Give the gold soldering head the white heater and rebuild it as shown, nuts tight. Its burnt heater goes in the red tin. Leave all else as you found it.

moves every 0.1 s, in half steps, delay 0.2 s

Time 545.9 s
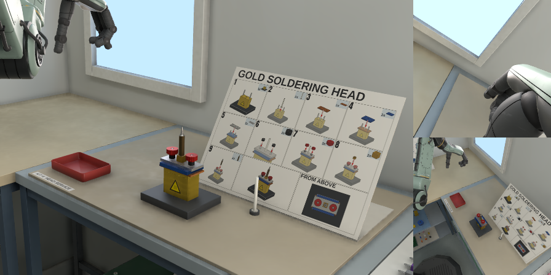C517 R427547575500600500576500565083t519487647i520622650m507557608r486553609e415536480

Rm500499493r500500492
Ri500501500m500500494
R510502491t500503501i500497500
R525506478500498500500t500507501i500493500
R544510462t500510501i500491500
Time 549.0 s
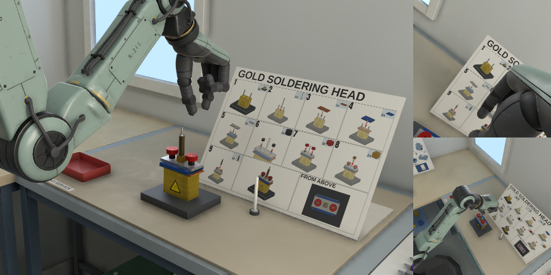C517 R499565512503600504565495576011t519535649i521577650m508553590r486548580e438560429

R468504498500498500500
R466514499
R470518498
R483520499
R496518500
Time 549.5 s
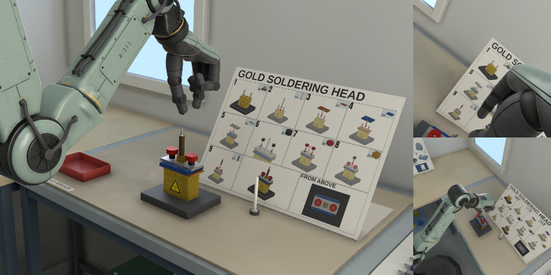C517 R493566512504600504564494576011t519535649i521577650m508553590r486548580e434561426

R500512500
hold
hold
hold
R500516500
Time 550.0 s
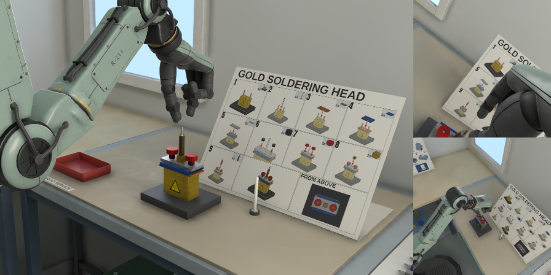C517 R491569512503600504564495576011t519535649i520577650m508553590r486548580e433562425

R499534502
R500548500
R500554500t500503500i500498500
R500544500t500506500i500495500
R498532499t500506500
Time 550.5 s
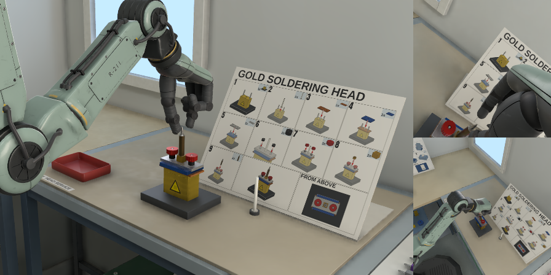C517 R491579512503600504564495576010t519535649i521577650m508553590r486548580e430563421

R500516500t500505500i500495500
Rt500505500i501495500
Rt500505500i501495500
Rt500501499i500498499
Rt501504498i501495498m500500499r500500499
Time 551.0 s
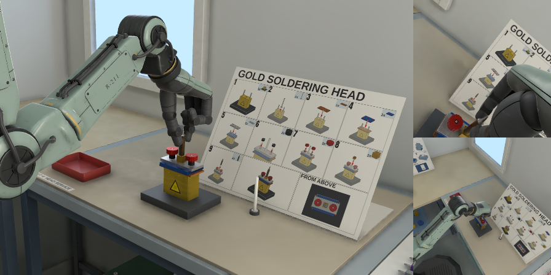C517 R491583512503600504564495576000t519542649i522571651m508553590r486548580e429563419

Rt501508497i501492497m500499496r500500496
R500496500t501510497i501492497
R500480500m500500496r500500496
R500460500i501492498m500500496r500500497
R500444500m500500496r500500497
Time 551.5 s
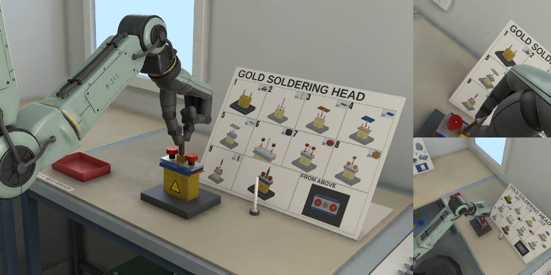C517 R491581512504600504564494576000t520543648i522569650m508552586r487548576e429563419

R497438501t501508498m500500496r500501497
R488452502
R477474503m500500496r500501497
R455498505
R436518508m500500497r500501497
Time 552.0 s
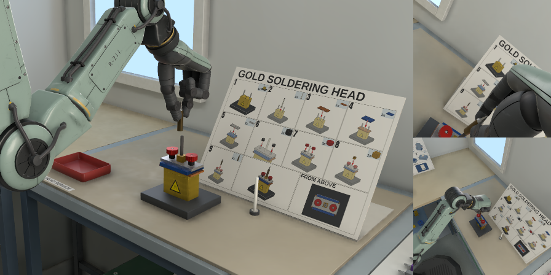C517 R488569513504600505564494576000t520543648i522569650m508553580r486550571e432562424

R422536511m500501498
R419548512
R422556511m500501498r500501499
R424560509
R427566508
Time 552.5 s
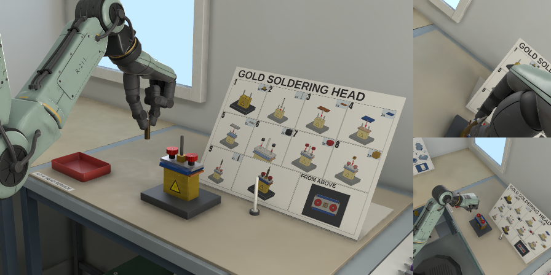C517 R468579515504600504564494576000t520543648i521569650m508554576r486551568e425563415

R432570508
R438574509
R445578507
R459576505
R473568502
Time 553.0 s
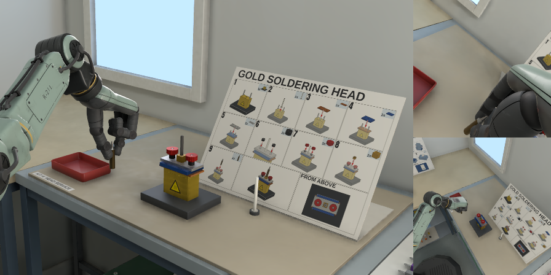C517 R450599518504600504564494576000t520543648i521569650m508554575r486551568e423563407

R487550501
R497532501
R500516500
hold
hold
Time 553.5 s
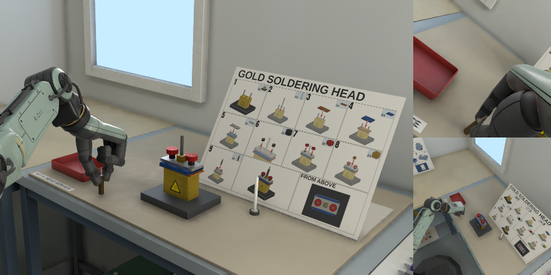C517 R446611519503600504564495576000t520543648i521569650m508554575r486551568e423563405

Rt501506498i501494498
R500502500t500502499i500498499
Rt500499500i500501500
hold
Rt500499500i500501500
Rt500499500i500501500
R502498501t500497500i499503500
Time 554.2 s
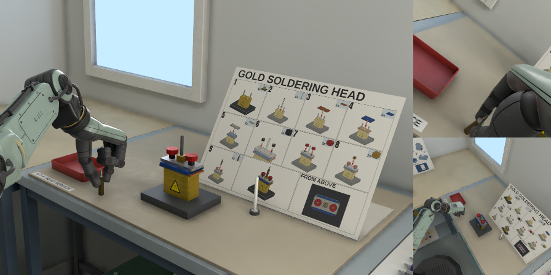C517 R446611519503600504564495576002t519541649i521571650m508554575r486551568e423563405

R500492500t500498500i499502500m500500501r500500501
R500476500t500496500i499505500m500500502r500499503
R500458500t500494500i499507500m500496505r500499506
R500436500m500500506r500499506
R503420499m500500505r500499506
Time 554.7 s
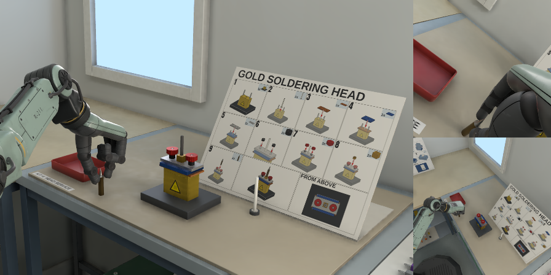C517 R446606519503600504564494576009t519536649i521576650m508553578r486550571e423563405

R515412500m500503506r500499505
R531412498m500500507r500499504
R550420495499500502500r500499503
R564432492m499499504
R576444489498500504500
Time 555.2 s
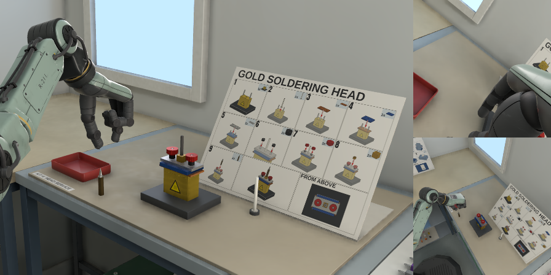C517 R453583518503600505564494576014t519533649i520580650m508553588r487549579e423563411

R585454488m500500501
R590468488499500502500
R592480489499500502500
R592492489499500502500
R585506488499500502500
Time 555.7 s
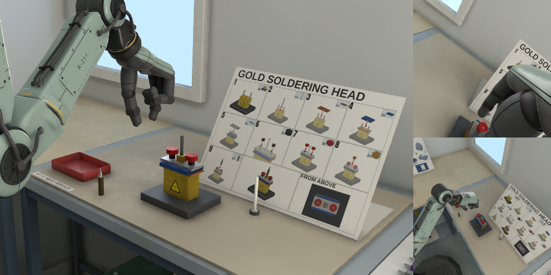C517 R476572514500600505564497577014t519533649i520580650m508552590r487548580e428563421

R565522490499502502500
R544530494
R520532498
R503528499
R498516499
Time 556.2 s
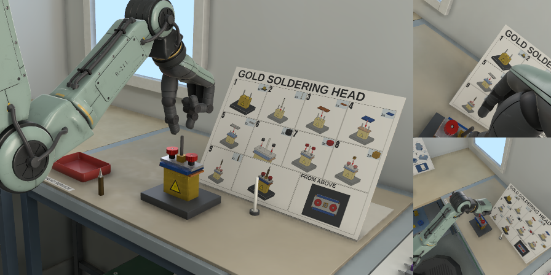C517 R491578512497600504564499576014t519533649i520580650m508552590r487548580e432562423

hold
hold
R500514500500504500500
R497532501500506500500
R497542501500504500500
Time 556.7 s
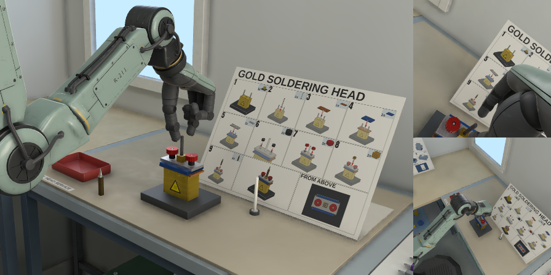C517 R491581512498600504565498576014t519533649i520580650m508552590r487548580e431562421

R498546499500502500500t500501500i500497500
R500540500t501505500i501494500
R500530500i501494500
R500516500t500504500i501494500
Rt500504500i501494500
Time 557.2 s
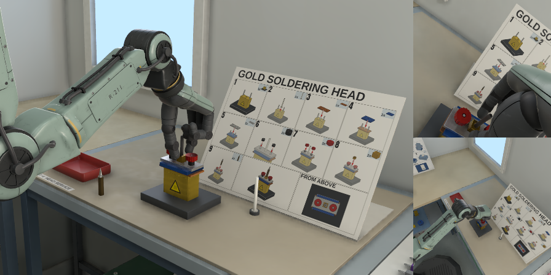C517 R491592512498600504567499574008t520537649i521575650m508552590r487548580e429563418

Ri501494500
Rt500499500i500498500
Rt500503499i500495498m500500499r500500499
Rt501508498i501492497m500500496r500500497
R500496500t501511497i502491497r500500496
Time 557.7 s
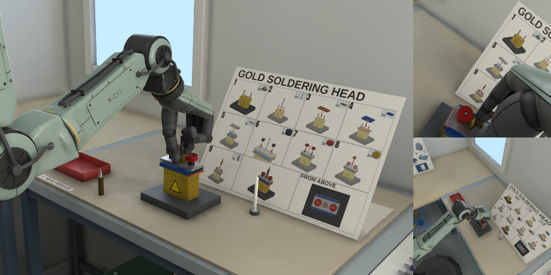C517 R491593512498600504567498574004t520538649i521570651m508552590r487548579e428563417

R500480500m500500496r500500496
R500458500t501511497i501490497m500500496r500500497
R500440500m500500496r500500497
R500432500m500500496r500501497
R499442502
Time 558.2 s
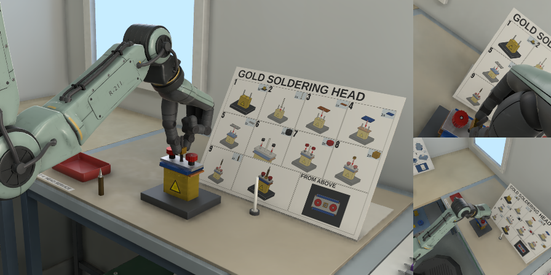C517 R491584512498600504567498574002t519540648i521570650m508553583r487548574e430563420

R497462507m500500496r500501497
R494484524
R490506539m500500497r500501497
R485528557500498500500m500501498
R480544568
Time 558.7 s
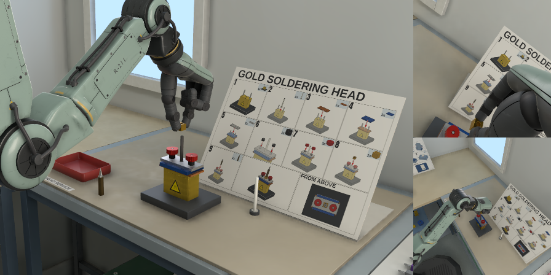C517 R490576517498600504567498574002t519540648i521570650m508553578r487550569e433562426

R479554571500498500500m500501499r500501499
R479560571
R480568568503498499500
R480572563503498499500
R483578556503498499500
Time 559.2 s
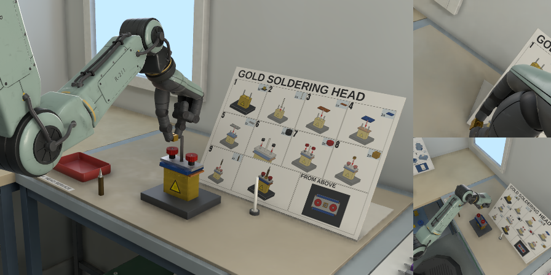C517 R484592536498600503566499576003t519540648i521570650m508554576r486551568e434560434

R485580550503498499500
R490578535
R493568521
R496550509
R499534502
